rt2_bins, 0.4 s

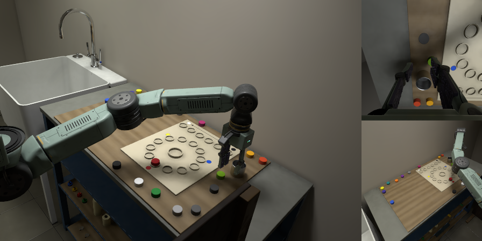R 786 -336 90, 0 -1 -100, 0 100 -1, 42. Base. Camera 119 -699 678, 64 58 -51, 71 -70 9

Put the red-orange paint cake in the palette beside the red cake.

0 128 128 128 128 128 128 166 188 122 128
